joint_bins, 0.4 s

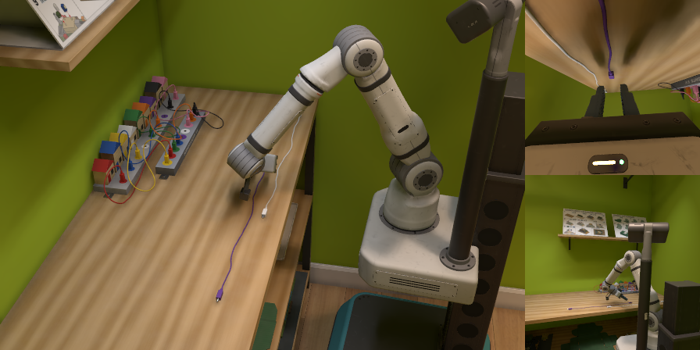R joints -29 22 117 -49 79 -37, 472 42 49, 5 -82 -57, 100 6 0, 25. Torso joints 356. Base. Camera 44 1519 1080, 23 -79 -57, -96 -27 -1

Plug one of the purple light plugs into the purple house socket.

130 129 130 126 125 129 41 128 128 128 128
